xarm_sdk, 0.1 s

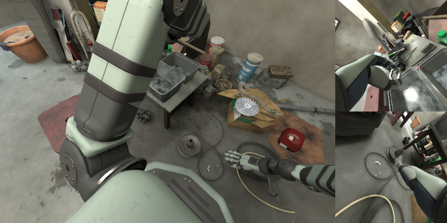R 448 -91 101, 1 -6 -100, -8 100 -6, 24, tips 47 87 63, 22 118 84, 4 129 86, -15 122 81. L 486 457 434, 5 18 -98, 10 -98 -18, 29, tips 12 -18 104, 20 -60 105, 6 -60 105, -8 -36 47. Head 43 56. Camera 105 49 806, 41 38 -83, 68 -73 0
right.set_servo_cartesian([448.3, -91.1, 101.0, -176.6, 0.3, -175.4])
right.set_gripper_position(253)
right.move_thumb(46.7, 87.0, 62.7)
right.move_index(22.2, 118.5, 84.1)
right.move_middle(3.6, 128.7, 86.0)
right.move_ring(-15.0, 121.7, 81.5)
left.set_servo_cartesian([486.1, 457.1, 433.5, -169.8, -3.8, 5.4])
left.set_gripper_position(310)
left.move_thumb(12.0, -17.9, 104.3)
left.move_index(20.0, -60.2, 105.4)
left.move_middle(5.7, -59.6, 105.3)
left.move_ring(-8.3, -36.1, 46.6)
head.move(43.0, 56.0)

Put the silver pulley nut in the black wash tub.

right.set_servo_cartesian([448.2, -91.0, 100.6, -176.6, 0.3, -175.4])
right.set_gripper_position(255)
right.move_thumb(46.8, 86.9, 62.8)
right.move_index(22.5, 121.3, 80.2)
right.move_middle(3.7, 128.9, 85.9)
right.move_ring(-15.0, 121.2, 81.8)
left.set_servo_cartesian([494.3, 506.9, 430.6, -168.4, -3.9, -1.7])
left.set_gripper_position(153)
left.move_thumb(12.9, -29.5, 102.2)
left.move_index(19.2, -53.6, 104.2)
left.move_middle(5.3, -54.8, 103.7)
left.move_ring(-8.3, -36.1, 46.5)
